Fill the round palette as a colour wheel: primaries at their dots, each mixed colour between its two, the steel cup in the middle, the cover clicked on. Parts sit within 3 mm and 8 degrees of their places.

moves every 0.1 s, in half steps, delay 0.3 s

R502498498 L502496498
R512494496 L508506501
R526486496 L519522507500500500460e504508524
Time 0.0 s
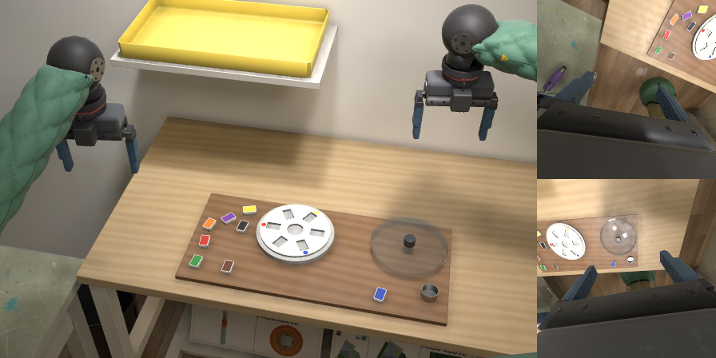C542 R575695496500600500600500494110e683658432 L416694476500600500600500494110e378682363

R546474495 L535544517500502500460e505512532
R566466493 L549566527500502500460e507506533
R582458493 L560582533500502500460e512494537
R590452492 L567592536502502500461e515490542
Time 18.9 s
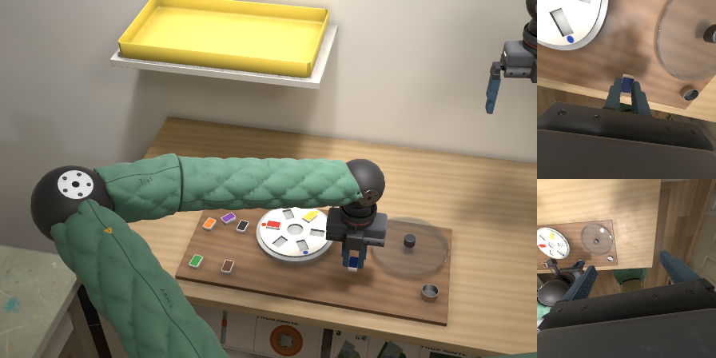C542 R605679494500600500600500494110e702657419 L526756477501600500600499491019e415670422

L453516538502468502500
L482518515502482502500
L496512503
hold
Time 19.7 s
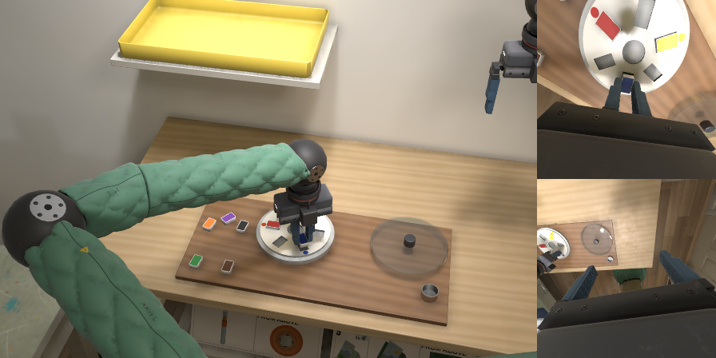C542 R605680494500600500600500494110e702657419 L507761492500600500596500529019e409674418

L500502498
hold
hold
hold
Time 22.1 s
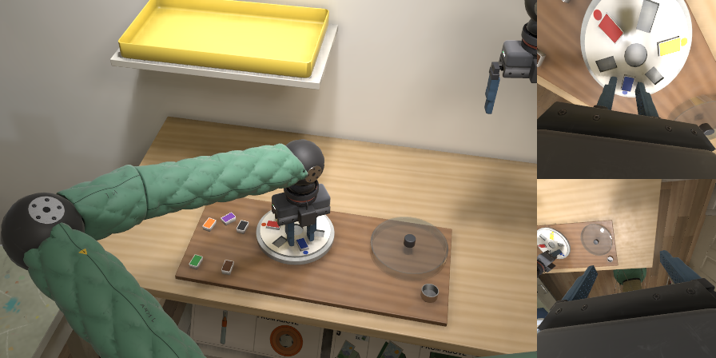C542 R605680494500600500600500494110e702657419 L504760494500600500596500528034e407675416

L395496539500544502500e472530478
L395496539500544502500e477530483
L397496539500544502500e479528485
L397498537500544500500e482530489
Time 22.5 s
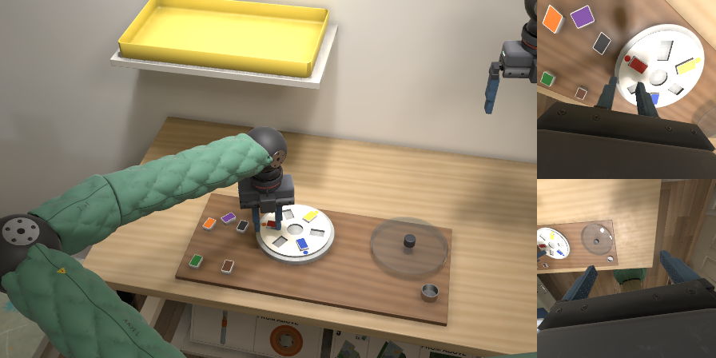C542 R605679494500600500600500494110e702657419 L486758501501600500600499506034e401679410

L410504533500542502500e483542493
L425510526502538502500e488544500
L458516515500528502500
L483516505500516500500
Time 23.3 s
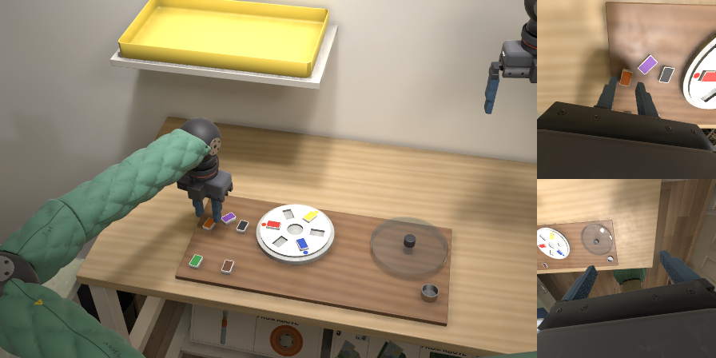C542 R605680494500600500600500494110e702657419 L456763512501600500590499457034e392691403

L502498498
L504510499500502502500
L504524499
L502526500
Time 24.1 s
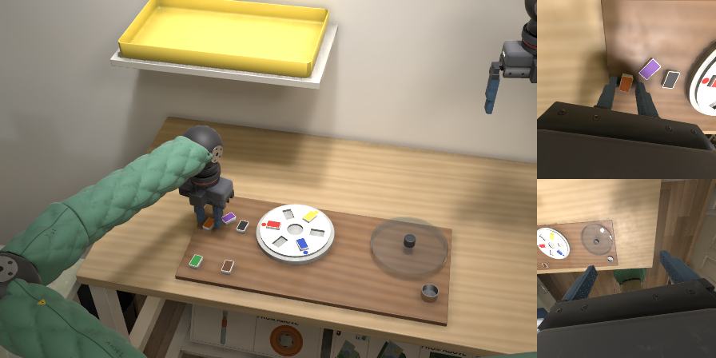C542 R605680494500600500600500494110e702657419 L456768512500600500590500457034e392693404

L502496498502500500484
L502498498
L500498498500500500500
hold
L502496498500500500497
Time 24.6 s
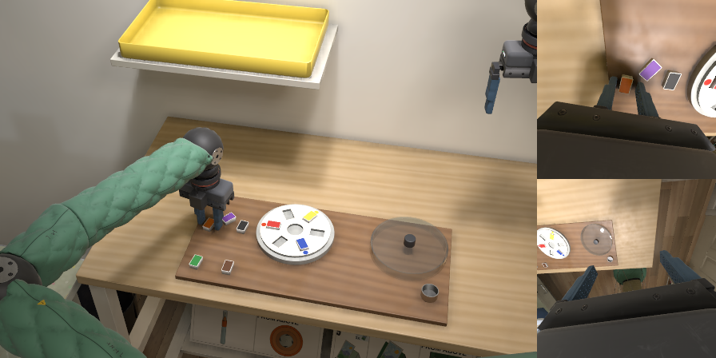C542 R605680494500600500600500494110e702657419 L456768512500600501590500457034e392693403

hold
hold
hold
L504478497
L510458498500498500500
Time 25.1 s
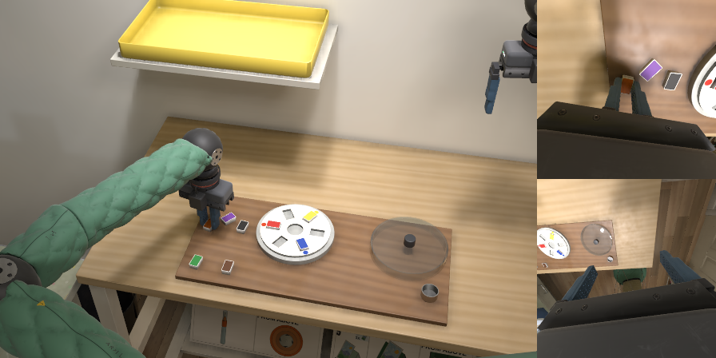C542 R605680494500600500600500494110e702657419 L456768512500600500590500457018e392693403

L537442502500486500500e525470526
L565440504500470500500
L598454506500456502500
L615480508500448500500e560472569
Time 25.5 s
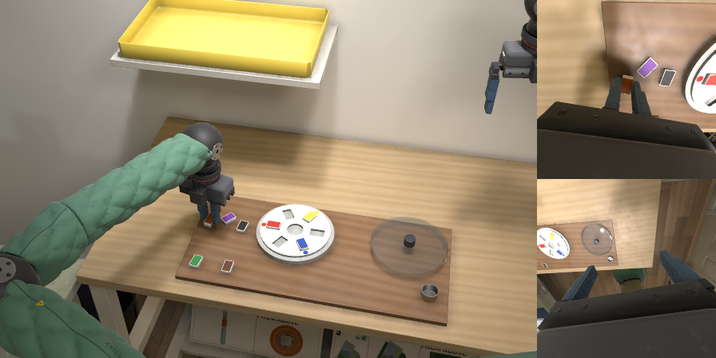C542 R605679494500600500600500493110e702657419 L458762512500600500592500460018e393691404

L625494510500446500500e569470576
L621498509500446500500e571474574
L608502507500448500500e568482568
L590508504500452500500e560488557
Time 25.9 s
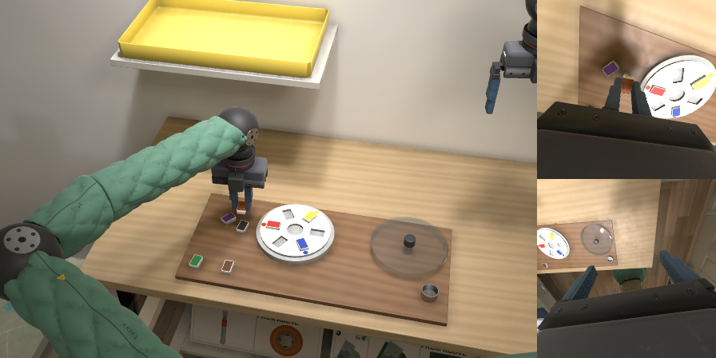C542 R605680494500600500600500494110e702657419 L481757514499600500600501494018e403683415

L557516501500464498500e543498542
L524518500502480498500
L506510499502492500500
L502502498500498500500
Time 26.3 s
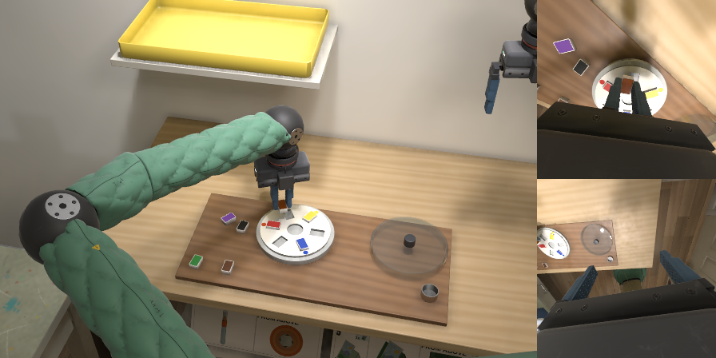C542 R605680494500600500600500494110e701657419 L499759516499600500596501527018e414679425

hold
hold
L502502498
L502508498
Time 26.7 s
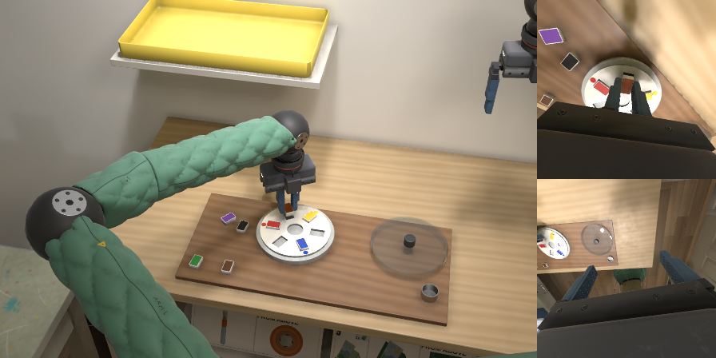C542 R605679494500600500600500494110e702657419 L500761516500600500595500530018e414680426

L502510498
L502508500
L502508498
L502506498
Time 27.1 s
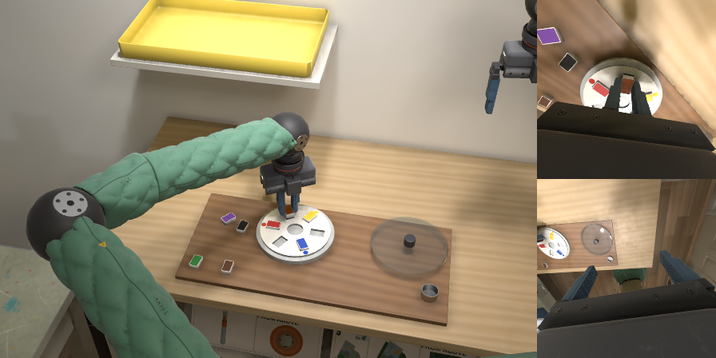C542 R605680494500600500600500493110e702657419 L500763516500600500595500530018e414681426

hold
hold
L502498498502500500515
hold
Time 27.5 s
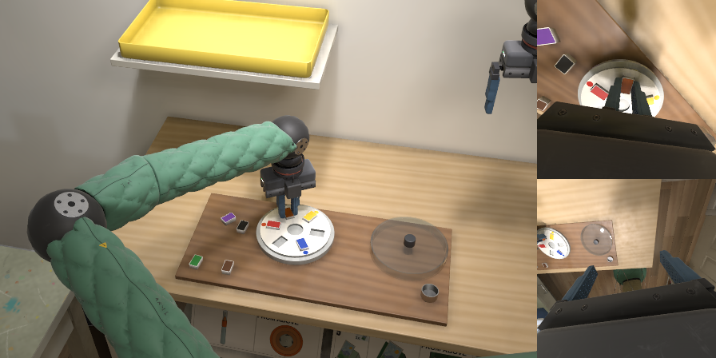C542 R605680494500600500600500494110e702657419 L500765516500600500595500530018e414681426

hold
hold
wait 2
L500486498
L496476499500502500494
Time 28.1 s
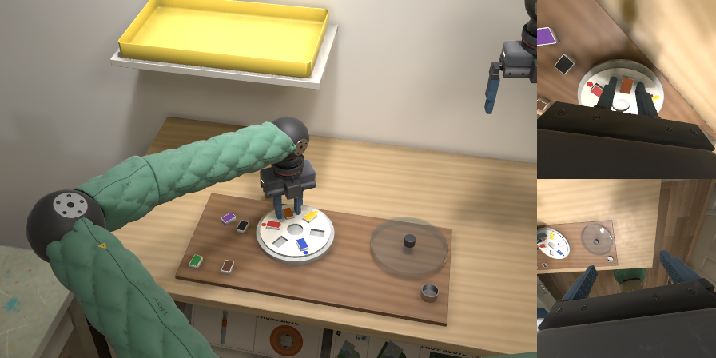C542 R605680494500600500600500494110e702657419 L500765516500600500595500530033e414682426

L480468499500518500500
L459468498500538500500e488502490
L441474497500556500500
L433482499500566500500
L429494497500570500500e472526480
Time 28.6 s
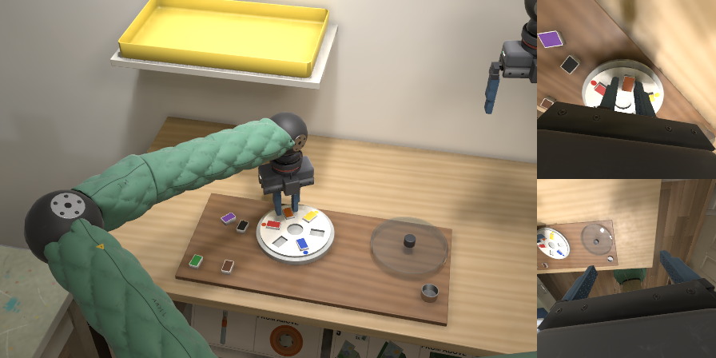C542 R605680494500600500600500494110e702657419 L497761516500600500598500522027e411681423

L429496499500570502500e474522480
L429498499500572502500e476520480
L429502499500572500500e479524483
L441508497500568500500e481524485
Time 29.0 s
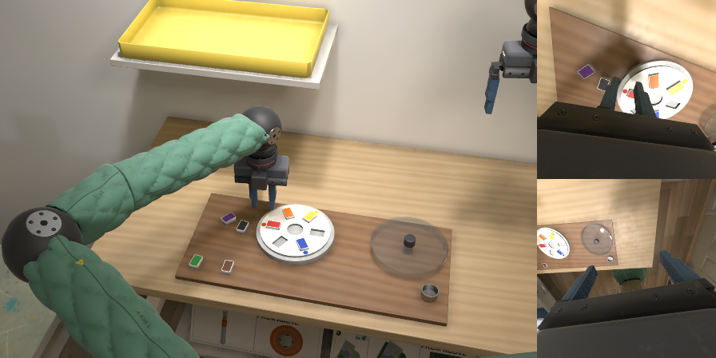C542 R605679494500600500600500494110e702657419 L482758516501600500597500475027e404685416

L451512498500560502500e489522494
L473514498500546502500
L492512499500526500500
L502506498500512500500
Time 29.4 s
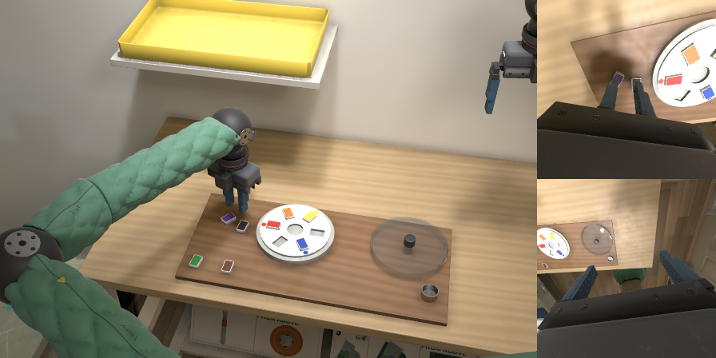C542 R605679494500600500600500494110e702657419 L469760516501600500573500431027e398689411

hold
hold
hold
L502510498
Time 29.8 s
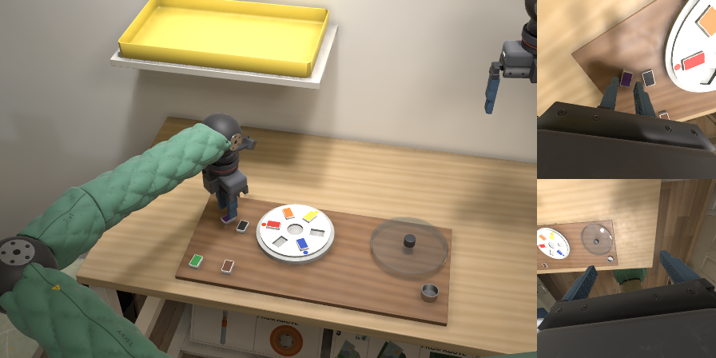C542 R605680494500600500600500494110e702657419 L466763516500600500560500420027e398691410

L502524500
L502526500
L502518500
L502508498
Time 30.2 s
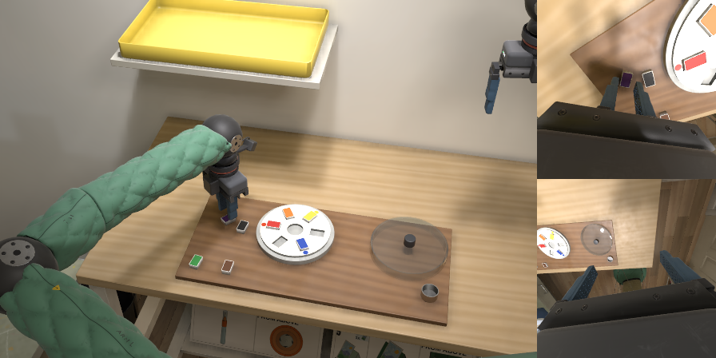C542 R605679494500600500600500494110e702657419 L466765516500600500560500420027e397692411

hold
hold
L502496498500500500490
hold
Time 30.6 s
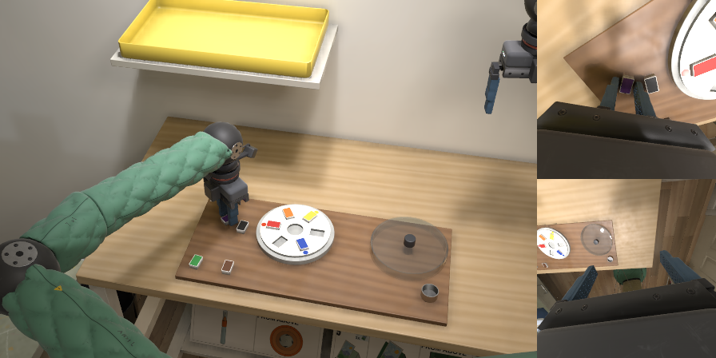C542 R605679494500600500600500494110e702657419 L466768516500600500560500420027e397693411

hold
L502496498502500502497
hold
L502496498500500500500
hold
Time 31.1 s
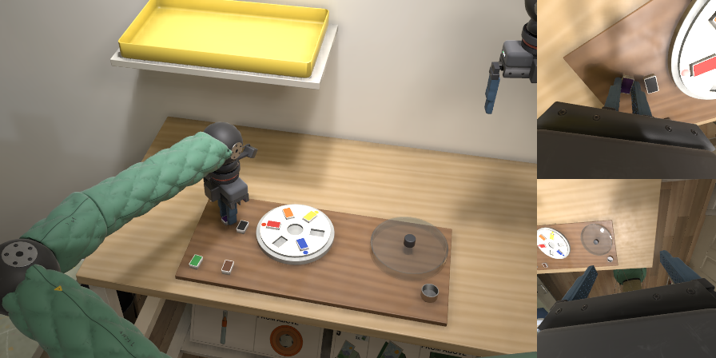C542 R605680494500600500600500494110e702657419 L466768516500600500560500420019e397693411

hold
hold
L504480497
L507464495e509486509
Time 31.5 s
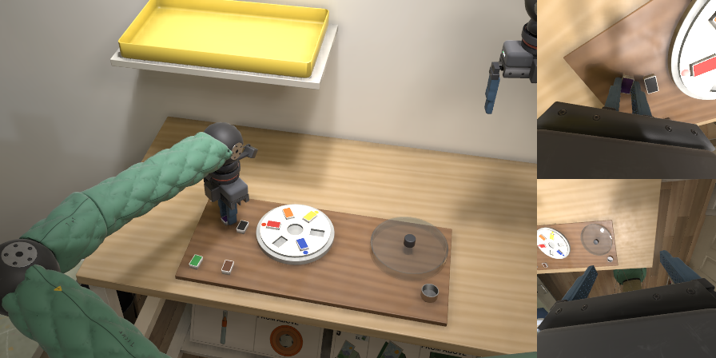C542 R605680494500600500600500494110e702657419 L466768516500600500560500420018e397693411

L521446482500498500500e509478505
L540442469500494500500e511476506
L561454454500490500500
L580474442500486500500
L585490438500486500500
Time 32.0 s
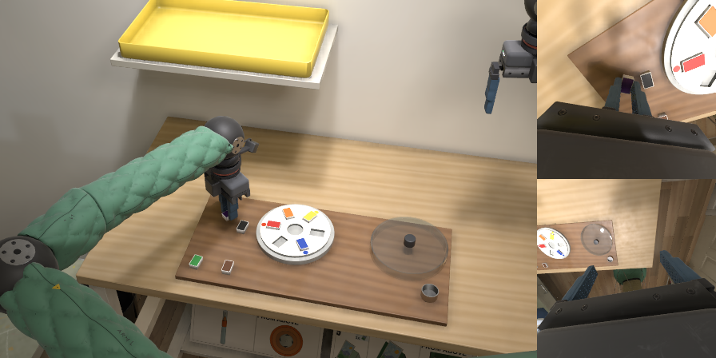C542 R605680494500600500600500494110e702657419 L469761514500600500561500421018e398689410

R502498498 L585498438500486500500e520486521
L576506443500486500500
L561510454498488500500
L538516470498492500500
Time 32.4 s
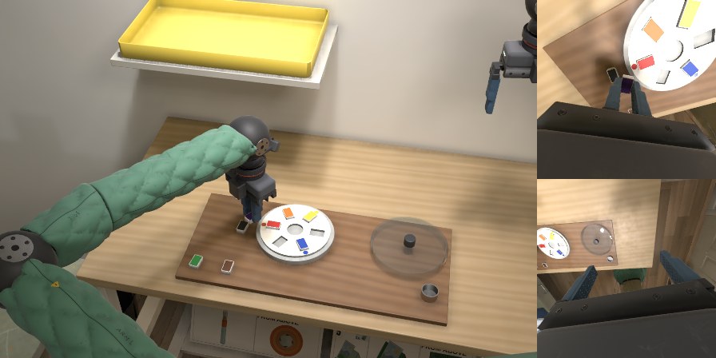C542 R605680494500600500600500494110e702657419 L485756503500600501568501427018e399686411

L516516487
L503510495500498498500
hold
hold
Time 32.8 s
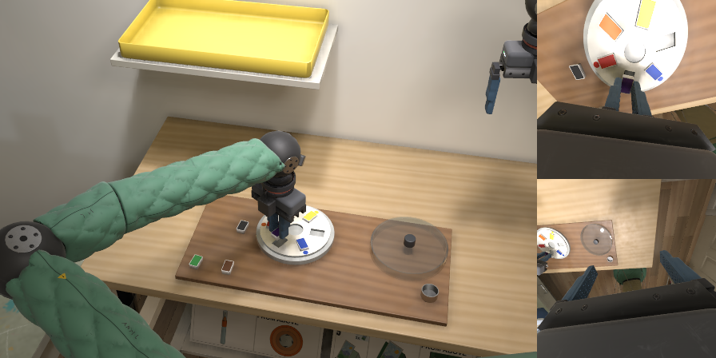C542 R605680494500600500600500494110e702657419 L495760495499600500573501432018e401686413

hold
hold
hold
L502504498
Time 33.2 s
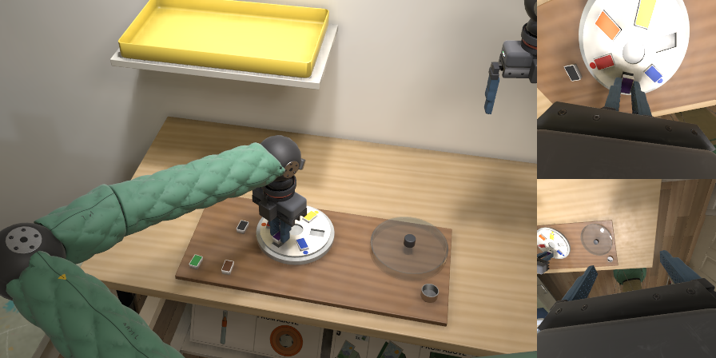C542 R605679494500600500600500494110e702657419 L495761495500600500574500432018e401686413

L502510498
L502512498
L502510498
L502508498
